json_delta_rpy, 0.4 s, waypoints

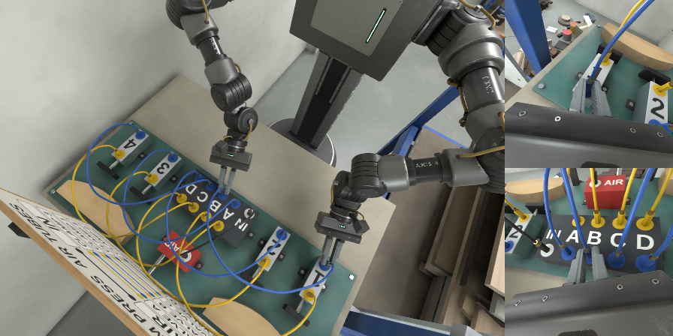R 687 -17 83, 74 29 -60, 37 -93 0, 12. L 675 329 80, 79 31 -52, 37 -93 1, 12. Base. Camera 865 160 768, -37 -20 -91, -59 80 7

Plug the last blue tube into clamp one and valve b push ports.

{"right": {"position": {"x": -0.7, "y": 0.1, "z": -31.7}, "rotation": {"roll": -0.9, "pitch": 2.8, "yaw": 0.1}, "grip": 0.00}, "left": {"position": {"x": -1.0, "y": 0.1, "z": -26.7}, "rotation": {"roll": -0.7, "pitch": 2.1, "yaw": -0.1}, "grip": 0.00}}
